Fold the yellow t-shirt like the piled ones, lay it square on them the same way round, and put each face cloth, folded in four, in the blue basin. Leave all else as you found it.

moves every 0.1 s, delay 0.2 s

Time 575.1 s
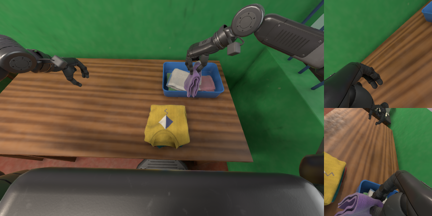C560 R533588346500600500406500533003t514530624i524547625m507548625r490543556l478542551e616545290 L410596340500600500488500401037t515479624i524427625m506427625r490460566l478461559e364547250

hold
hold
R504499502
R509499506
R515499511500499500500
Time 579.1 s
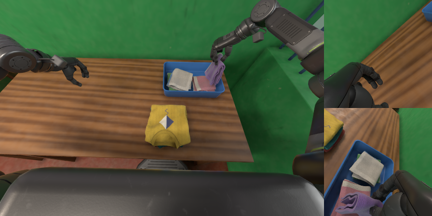C560 R570597372515599500405514527003t514530624i524547625m507547625r490543556l478542551e610549296 L411596340500600500487500401037t515479624i524427625m506427625r490460566l478461559e365547249

R503501498501504485500
R503507498501504485500
R503515499501504487500
R502520499501504489500m497484490
R500522499501503492500
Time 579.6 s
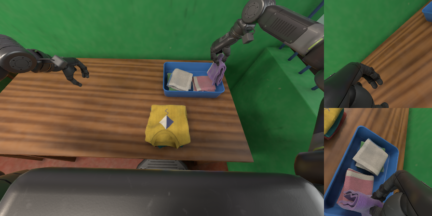C560 R572599372538593499413536534003t514530625i524547625m507547625r490543556l478542551e608545297 L411596340500600500487500401037t515479624i524427625m506427625r490460566l478461559e365547250

R497520499501501495500t506540483
R494518499i494484492
R491517499
R489516499t506540482m497483490
R487514499
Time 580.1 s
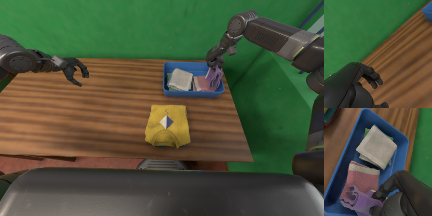C560 R571609372547588499418544537003t514530625i524547625m507547625r490543556l478542551e606548299 L411596340500600500487500401037t515479624i524427625m506427625r490460566l478461559e365547249

R486512499e492502506
R485512499
R484511500
R486511499
R487509500
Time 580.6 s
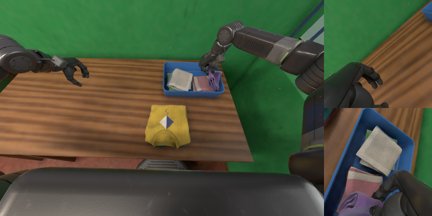C560 R564616372547588499418544537003t514530625i524547625m506547625r490543556l478542551e602551302 L411596340500600500487500401037t515479624i524427625m506427625r490460566l478461559e365547249

R490507499
R493504499
R497501499
hold
R501499499
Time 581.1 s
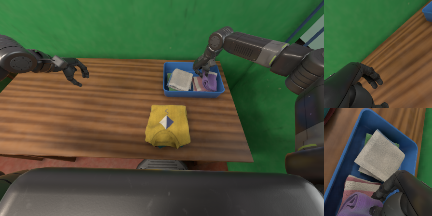C560 R558620372547588499418544537003t514530625i524547625m506547625r490543556l478542551e599552303 L411596340500600500487500401037t515479624i524427625m506427625r490460566l478461559e365547249

hold
hold
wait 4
R499501499
R498502499500500498500
R495505499500500497500
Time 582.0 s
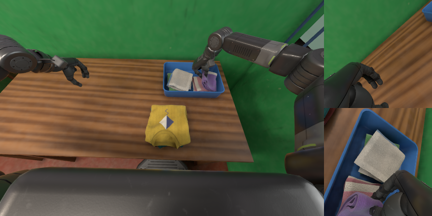C560 R558621372547588499418544537003t514530625i524547625m506547625r490543556l478542551e599553304 L411596340500600500487500401037t515479624i524427625m506427625r490460566l478461559e365547250

R494507499500500496500
R493510499500500495500
R493510499500500494500
R495508499500500495500t506541482
R497505499500500497500
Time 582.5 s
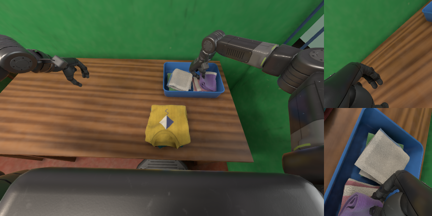C560 R555625372553585499422550537003t514530625i524547625m506547625r490543556l478542551e595554306 L411596340500600500487500401037t515479624i524427625m506427625r490460566l478461559e365547249

R499502499
hold
hold
R501497499500500504500t506540483m497484490
R502496499500500507500t504530489i497493496m499493494r500499502l500499501
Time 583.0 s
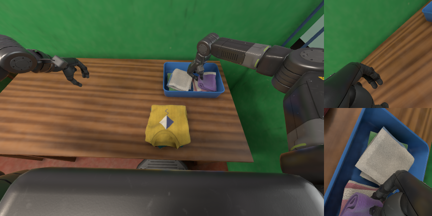C560 R554626372556583499423552537003t514530625i524547625m506547625r490543556l478542551e593554307 L411596340500600500487500401037t515479624i524427625m506427625r490460566l478461559e365547249

R503496499t502509497i501511502m500511499r500499503l501499503
R502498499500500503500t501493499i500520501m500522501r500498508l501497506
Rt500490499i500519500m499520500r500499505l501498507
Rt500487500i498517498m498518500
Rt500494500i499509499m499507499r500500502
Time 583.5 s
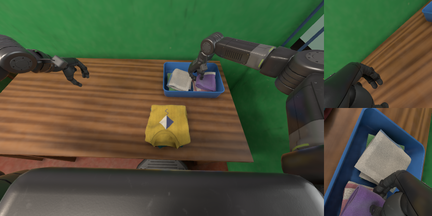C560 R554626372550587499420546537023t515527624i524564626m507566626r490541562l479539557e595555306 L411596340500600500487500401037t515479624i524427625m506427625r490460566l478461559e365547249

Rt500499500i499503500m499501500r500500502
Rm500498500r500500502l500500501
Ri500499500r500500502
hold
Rr500499501
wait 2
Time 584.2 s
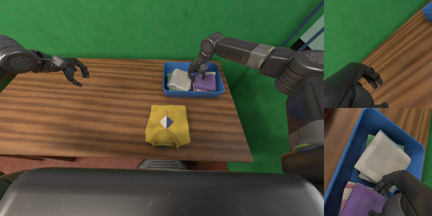C560 R554626372550587499420546537035t515522624i523572625m506572625r490540566l478539560e595555306 L411596340500600500487500401037t515479624i524427625m506427625r490460566l478461559e365547249

R499496499501500501500
R497493499501500502500
R495489499500500504500
R494487499500500506500e503494499
R494484500500501507500
R494482499501502508500
R495481498501503509500
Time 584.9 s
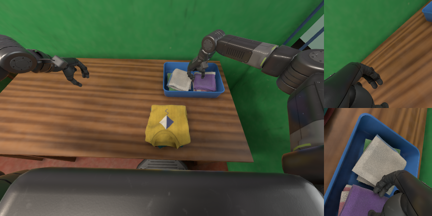C560 R552621372544590499417541537035t515522624i523572625m506572625r490540566l478539560e597553305 L411596340500600500487500401037t515479624i524427625m506427625r490460566l478461559e365547249

R496481497502504509500
R497480497502504509500
R497480496502505509500
R498481495501505508500
R498483495501504507500
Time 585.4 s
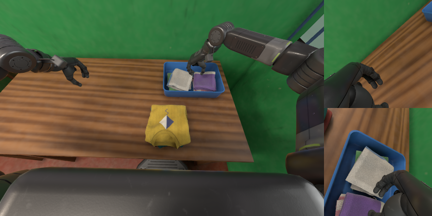C560 R548612372531595499414528543035t515522624i523572625m506572625r490540566l478539560e602551302 L411596340500600500487500401037t515479624i524427625m506427625r490460566l478461559e365547249

R500486496501503506500
R500490496501502504500
R501494497
hold
hold
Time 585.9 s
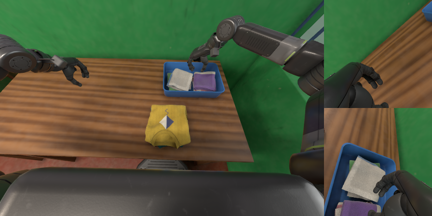C560 R547606370521598500414519548035t515522624i523572625m506572625r490540566l478539560e606550299 L411596340500600500487500401037t515479624i524427625m506427625r490460566l478461559e365547249

hold
R503496497500503501500t500493500i500507500m500507500
R506492493501505502500t500488500i500512500m500512500
R510486489502508504500t500483500i500516500m500517500
R513483486502510504500t500483500i500516500m500516500e520489482
R515481483502513505500e523489478
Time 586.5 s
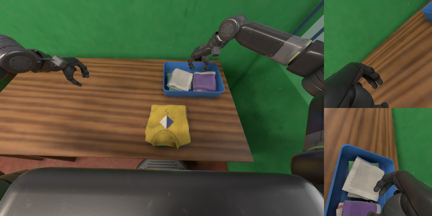C560 R548605369520598499416518551046t515517624i523578625m506578625r490540566l478539560e608550298 L411596340500600500487500401037t515479624i524427625m506427625r490460566l478461559e365547249

R516480480502514505500
R516482478502515505500
R515482477502515505500
R515484476502515505500
R515486475501514504500
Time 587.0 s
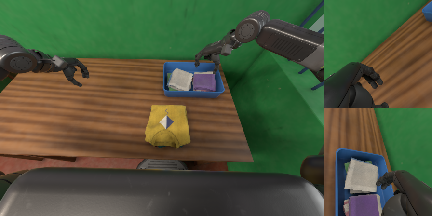C560 R555596360511599500430508571079t515500624i523594625m506594625r490540566l478539560e621546285 L411596340500600500487500401037t515479624i524427625m506427625r490460566l478461559e365547250

R515487473501514503500
R514488471500515503500
R514490470500515502500
R514490469500515502500
R513490467500515502500
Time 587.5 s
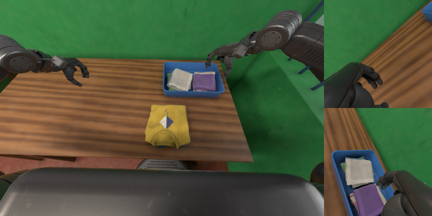C560 R562589347504600500450502586079t515500624i523594625m506594625r490540566l478539560e630545271 L411596340500600500487500401037t515479624i524427625m506427625r490460566l478461559e364547250

R513492466500515502500
R512494467500514502500
R511495469500513502500
R508496475500510501500
R506498482500507501500
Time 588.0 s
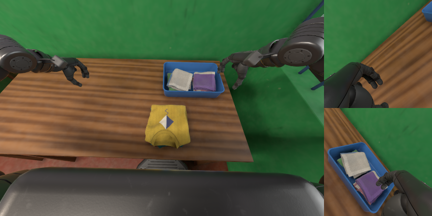C560 R568586331501600500473500596079t515500624i523594625m506594625r490540566l478539560e636546256 L411596340500600500487500401037t515479624i524427625m506427625r490460566l478461559e364547250

R503499491
hold
hold
hold
hold
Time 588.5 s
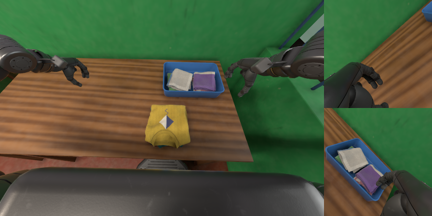C560 R570585325500600501481499598079t515500624i523594625m506594625r490540566l478539560e637546252 L411596341500600500487500401037t515479624i524427625m506427625r490460566l478461559e364547250

R500500500
hold
R500500501
R500500501
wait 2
Lt500506500i500494500m500494500
Lt500511500i500488500m500488500
